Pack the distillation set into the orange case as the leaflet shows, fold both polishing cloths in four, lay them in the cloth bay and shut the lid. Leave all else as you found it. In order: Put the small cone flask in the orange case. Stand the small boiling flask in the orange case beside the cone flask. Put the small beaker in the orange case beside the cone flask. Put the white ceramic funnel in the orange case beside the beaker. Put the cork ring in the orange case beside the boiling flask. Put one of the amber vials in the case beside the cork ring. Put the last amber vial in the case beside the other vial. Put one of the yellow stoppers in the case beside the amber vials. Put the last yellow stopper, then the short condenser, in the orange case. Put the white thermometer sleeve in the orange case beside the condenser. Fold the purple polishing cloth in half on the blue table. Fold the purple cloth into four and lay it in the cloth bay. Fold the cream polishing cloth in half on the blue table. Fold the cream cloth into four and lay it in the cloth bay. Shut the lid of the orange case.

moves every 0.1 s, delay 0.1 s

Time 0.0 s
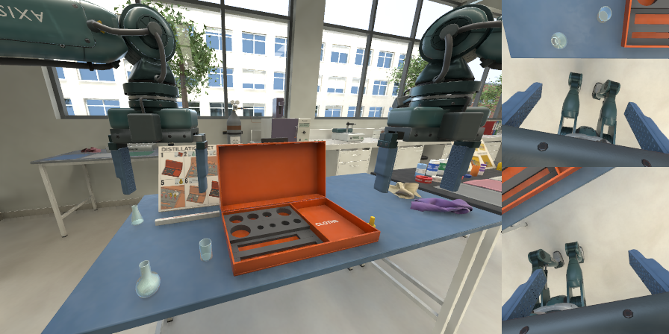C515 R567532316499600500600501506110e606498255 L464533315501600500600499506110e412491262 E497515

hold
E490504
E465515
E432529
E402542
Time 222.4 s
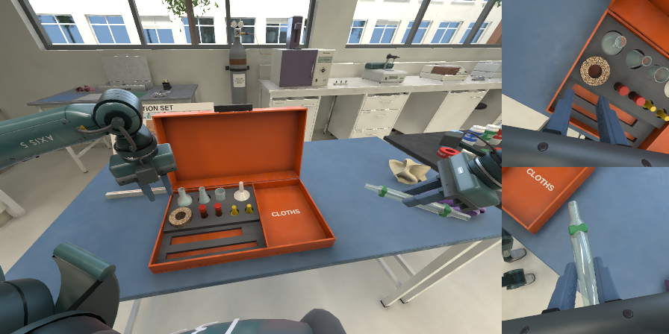C536 R591580323463586537549484586023e630549231 L441581323497599510587498550030e378540285 E520536

R459499509501493500500 L479499497498488500500
R459500506500493501500 L479499497499488500500
R458500506500493500500 L479499498499487499500
R458500506500493500500 L479499499498487499500
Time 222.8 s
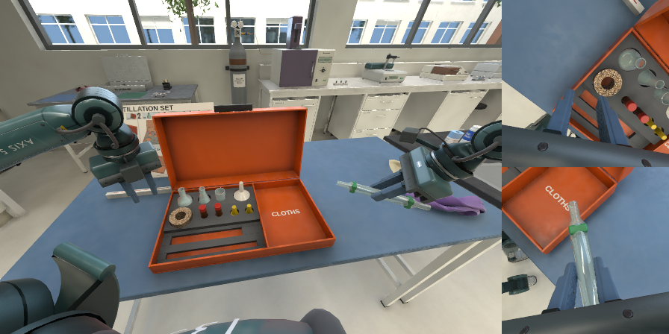C536 R574580327460585533540484590023e626549241 L432580322496600507576498565030e375544278 E520536

R458499506500492500500 L480500500498487500500
R459499505500493500500 L480500501498487500500
R459500506500493500500 L480500503499487499500
R458500506500493501500 L480500504499487498500
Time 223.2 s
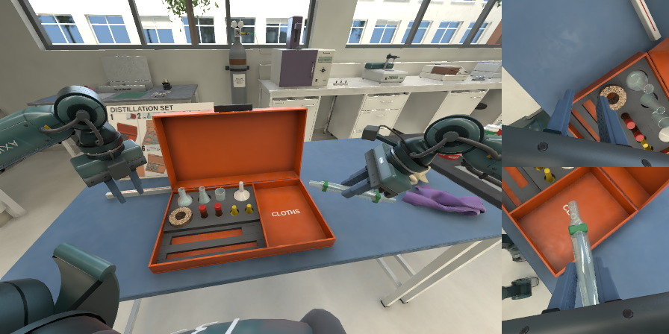C536 R556579329457586528530484594023e621549251 L423580323496600504562499579030e373548273 E520536

R458500506500493501500 L480501506499487498500e499509492
R459499506500493500500 L480502509499488497500
R459499506500493500500 L481502511499488497500
R458500505501493500500 L481502511499487498500
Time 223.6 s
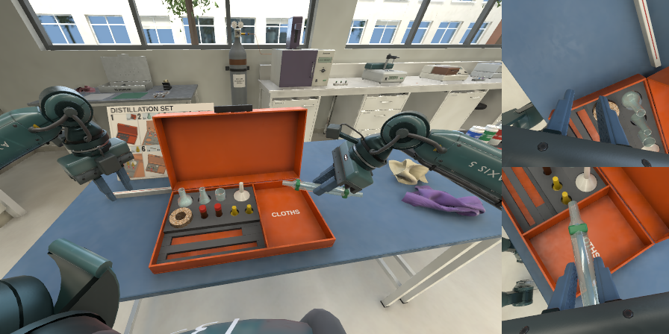C536 R538580332454586523520485597023e613550262 L415581326500600502546498589030e372551269 E520536

R459501503501493500500 L481501512499487498500
R459503501500493500500 L481502512499487497500
R459505498500494500500 L481502512499488497500
R460507494500495500500 L481502512500488498500
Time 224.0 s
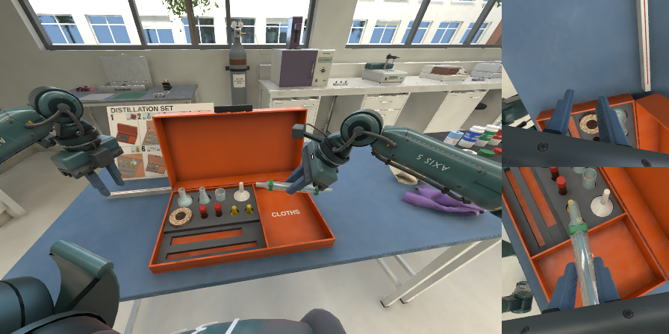C536 R521581332452586518510484598023e603550272 L407582331504600500528499596030e372552268 E520536

R461508491500495501500 L483502512500487498500
R461509489500495501500 L484503513499487497500
R461509489500495500500 L485504515499488498500
R461509489500495500500 L487505518499489498500
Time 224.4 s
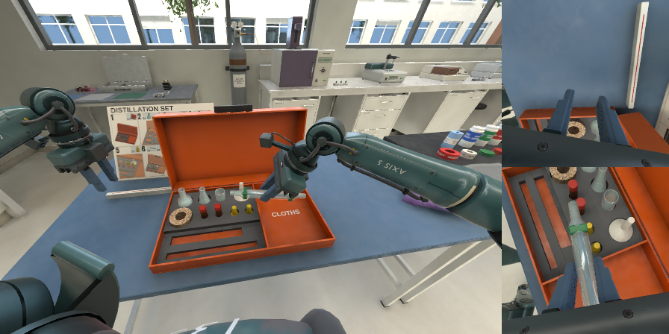C536 R504584328450585515503485599023e594551278 L399583336508600500510499600030e372551268 E520536

R461509489500495500500 L490508524500491499500
R461510489501495500500 L493510529500492500503
R462509490501495500500 L496511530500493501500
R461509489500495500500 L498512531501494500500
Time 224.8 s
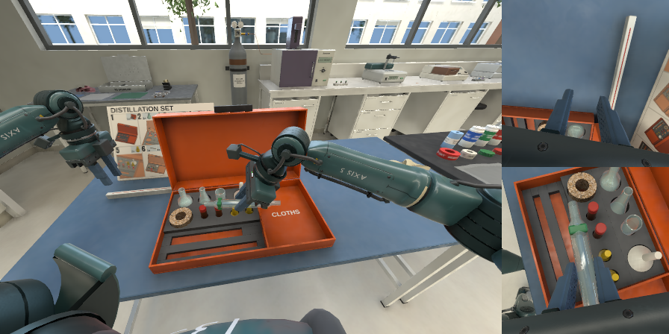C536 R487589323449586511495484599023e583552283 L395586347509600500496500600033e373547273 E520536

R461509489500495500500 L499512531501494500500
R462509489500495501500 L499512530500494500500
R470508492500496501500 L499509524500495500500
R480505495500497500500 L500506517501497500500
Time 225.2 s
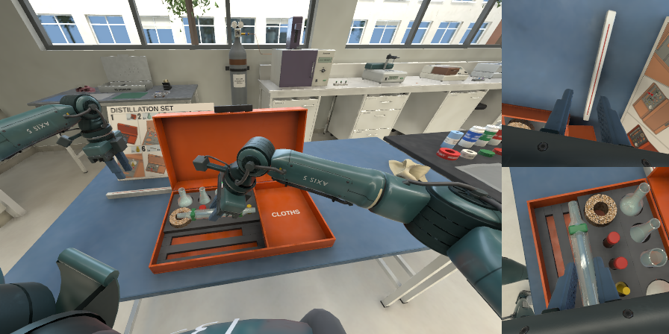C536 R471593319448585507488484598023e570554287 L395592359509600501488500599033e377542284 E520536

R490501497 L500503508
hold
R500500500 L500500500
hold
R500501500
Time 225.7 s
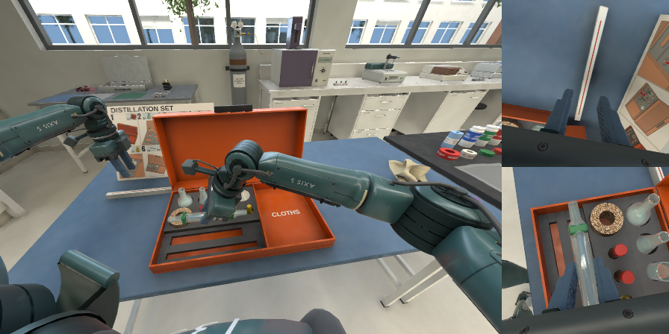C536 R467593318449585507486484598023e565555287 L394593363509600502486499599033e379541287 E520536

R499505500
R497511499
R495518499500499500500
R494523499
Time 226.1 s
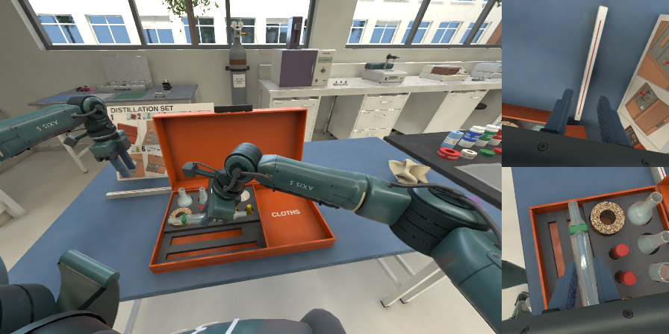C536 R467596318448585507486484598023e565556287 L394593363509600502486499599033e379541287 E520536

R495525499500499500500
R496524499
R498519499
R499513500
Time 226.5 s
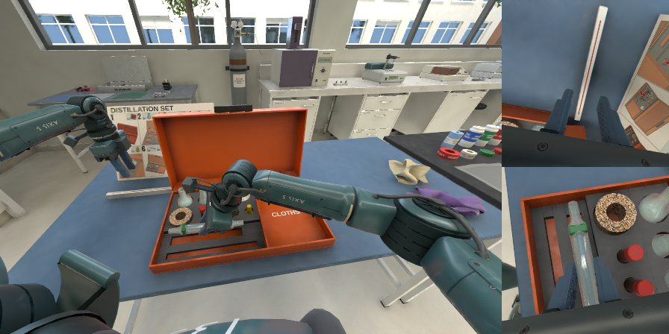C536 R465606317448585506485484598023e563561287 L394593363509600502486499599033e379541287 E520536

R500507500
hold
hold
hold
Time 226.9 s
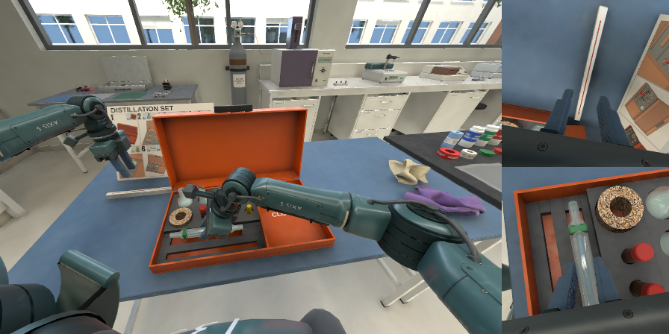C536 R464610317448585506485484598023e562563286 L394593363509600502486499599033e379541287 E520536

R499502500
R498505500
R498507500
R499506501
hold
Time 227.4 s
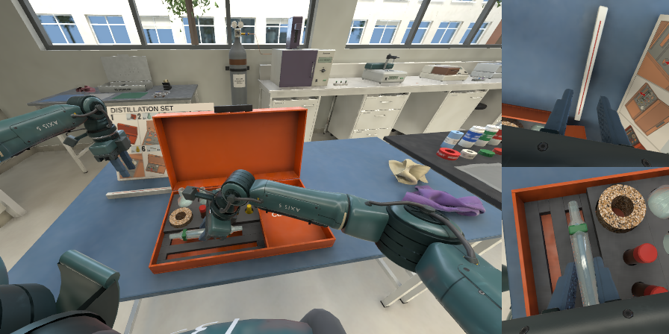C536 R464611317448585506485484598023e562564286 L394593363509600502486499599033e379541287 E520536

R500501500
hold
hold
R500501500
R500502500
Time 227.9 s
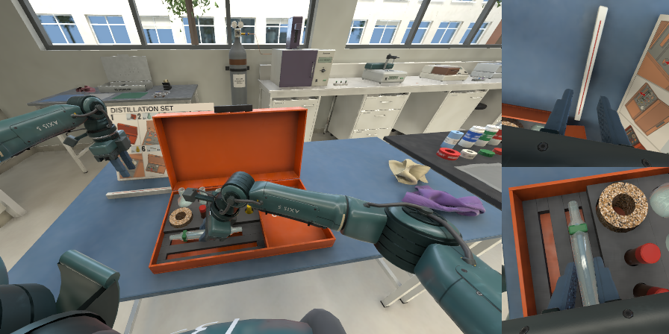C536 R464612317448585506485484598023e561564286 L394593363509600502486499599033e379541287 E520536

R500503500
R500503500
hold
hold
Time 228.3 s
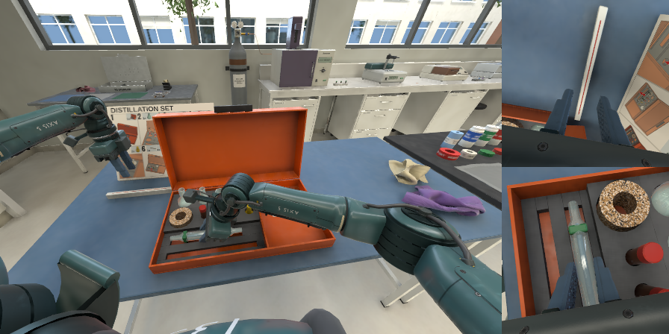C536 R463613318448585506485484598023e561565286 L394593363509600502486499599033e379541287 E520536

R500502500
hold
R500503500
hold
hold
R500503500500500500510
R500503500500500500507
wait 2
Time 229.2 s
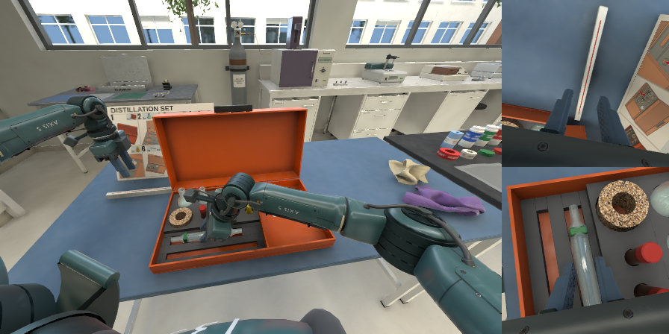C536 R463613318448585506485485598027e561565286 L394593363509600502486499599033e379541287 E520536

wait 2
R501494499 L500501501
R502484499 L500503501
R503471500e505481504 L500505500
R506464499 L500506500500499501500
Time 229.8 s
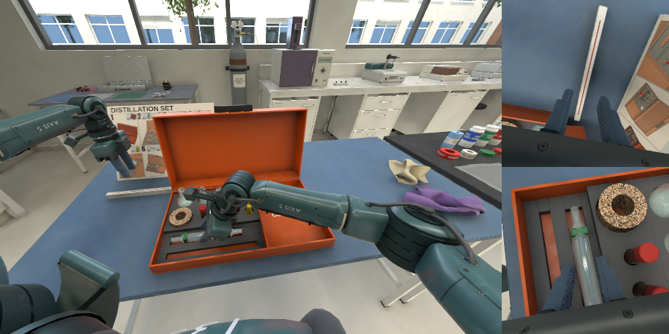C536 R464610317448585506485485598030e562563286 L394593363509600502486499599033e379541287 E520536

R512463499499499499500 L500506500
R520467498498499498500 L500506501
R529476497497498496500 L500506501
R535483496496496495500 L500506500
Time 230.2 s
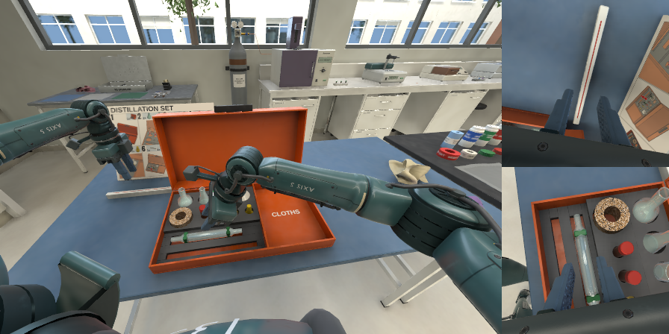C536 R469595317449586504484486598030e567555287 L394596363508600502485499599033e379541287 E520536

R538488496495496494500 L500506500
R540490496495496494500 L500507500
R540491496495496494500 L501507501
R540491496496496494500 L501506501
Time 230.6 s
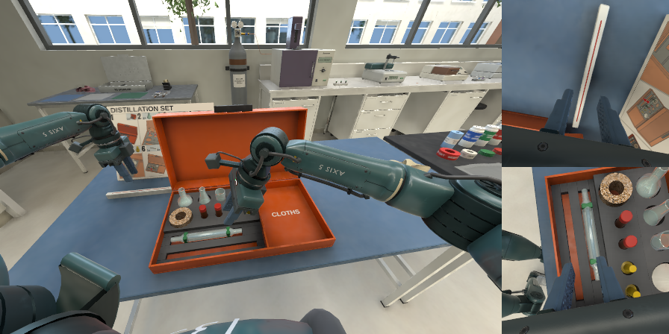C536 R485589315456590496478493597030e576550286 L394599363508600502485499599033e379542287 E520536

R540491496496497494500 L500506500499500501500e502497502
R540491495495497494500 L500506500e502497502
R540492495495496494500 L500506501500499500500e501498501
R540493496496496494500 L499507500
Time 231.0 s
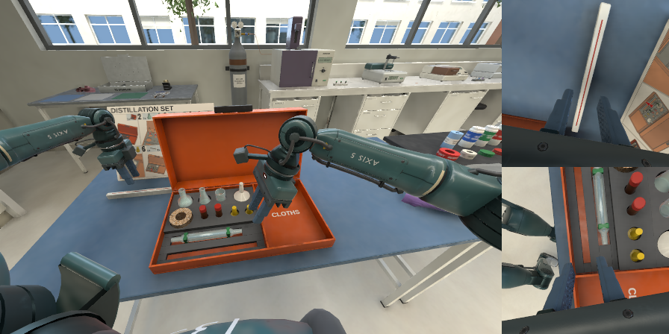C536 R502586313465593489473501596030e586547282 L395602363507600501485500599033e380541288 E520536

R540494496499497495500 L499506500
R541496496501497495500 L500506500500500500497
R541497495502497496500 L501506501500500501497
R541498495503498496500 L500506501
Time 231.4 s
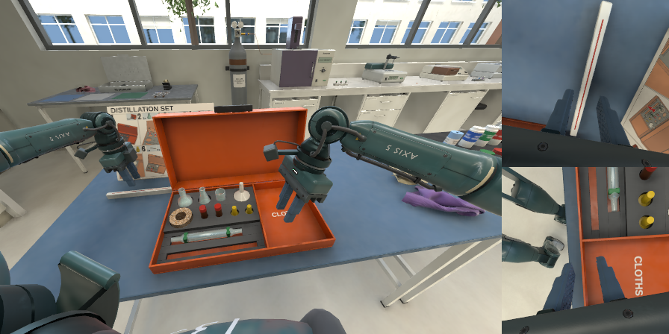C536 R519583312472595486468505595030e595544277 L395604363507600501484500599030e380541288 E520536

R541498495503498495500 L500506501
R541498495503497495500 L500506500
R540498495503497495500 L500507500
R540498495503497495500 L500506500
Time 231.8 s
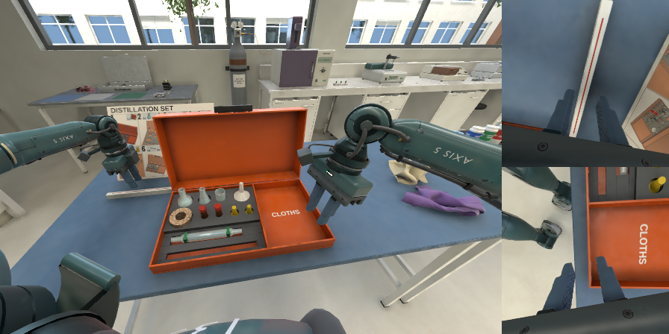C536 R537582310479597489465503594030e606543269 L395607364507600501484500599030e380541289 E520536

R541498496503497496500 L500506501
R540498496503498496500 L500506501500499500500
R531499496502498496500 L501505500
R521499497 L500503500
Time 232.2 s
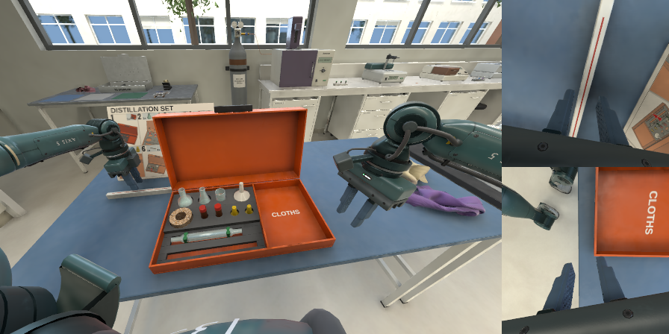C536 R554581308485599493462500592030e615542260 L395609364507600501484500599030e381542290 E520536

R511500499501499499500 L500502500
R504500500
hold
hold
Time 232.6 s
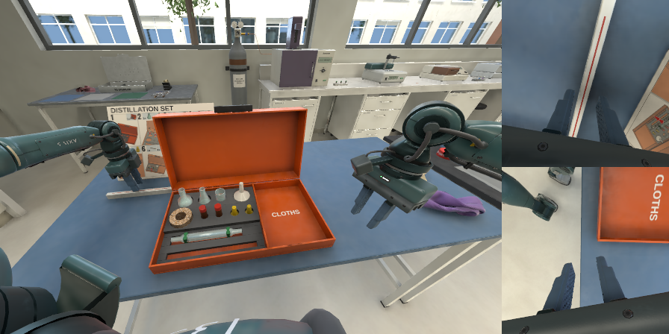C536 R560581307487599495460499592030e618541257 L395610364507600501483500599030e381542290 E520536

L500505500
L500511500
L500514500
L499513500
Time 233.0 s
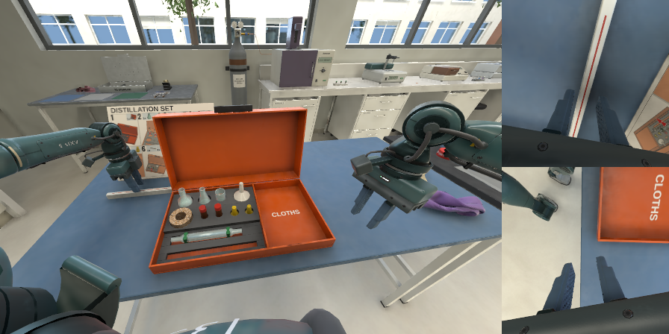C536 R560581307487599495460500592030e617541257 L395613364507600501483500599030e381542290 E520536

L500510500
L500508500
hold
hold
